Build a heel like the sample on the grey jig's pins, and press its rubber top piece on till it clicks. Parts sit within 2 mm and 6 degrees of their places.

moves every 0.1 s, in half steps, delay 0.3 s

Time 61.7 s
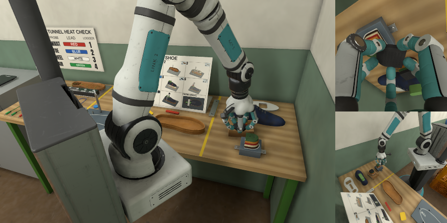C533 R564643429510599508511491599043t500472647i527491647m517525647r482524647l470490647e501508381

R527534494495476506500
R511524496499490501500
hold
R498498496i496501499m498496499r504497498l505502498
hold
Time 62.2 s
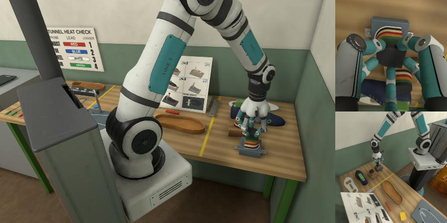C533 R576649427500600500461500592043t500472647i527491647m517525647r482524647l470490647e514515386

hold
hold
R499500499i495502498m496495497r503496498l506501497
R500502497500502500500t500504498i494502498m496494497r503495498
R500506497
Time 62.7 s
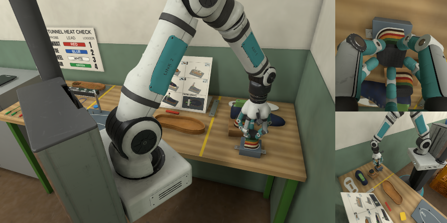C533 R576650426500600500460500592043t500472647i528490647m518524647r483524646l470491647e515516387

R500506497m496495498
R500506497
R500508497
R500508497
R499508499
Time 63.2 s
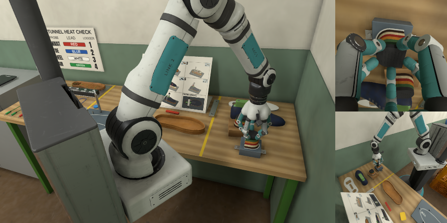C533 R576652426500600500461500592042t500472646i527490647m518524647r483524646l470490646e516517387

R499508499
R499508499
R500510497
hold
Ri495504498
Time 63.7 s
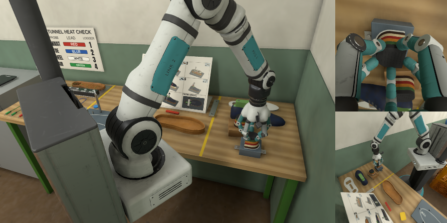C533 R576654426500600500461500592042t500472646i527490647m517524647r483524646l470490646e517517388

R499498499
hold
hold
hold
hold
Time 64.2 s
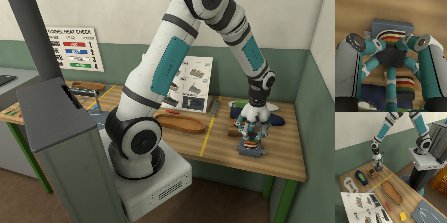C533 R576654426500600500461500592042t500472646i527490647m518524647r483524646l471490646e517518388

hold
hold
R500498497
R500496497
R499494499
Rt500503499i495505498m495495498r503495498l506500499
R499494499
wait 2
R500496497t500503499i497504498m496496498r502496498l505501498
R500498497t500501499i499501499m499499499r501499499l502500499
Rt500499500i501500500m501500500r500501500l499500500
R500492497m500501500
R499472499t500499500i501500500m500501500r499501500l499499500
R497450497t500498500i501500500m500501500l499499500
R493426493505500494500t500496500i505499500m502503500r498503500l496499500
R488414489509500487500t500493500i508498500m504505499r496506500l493498500
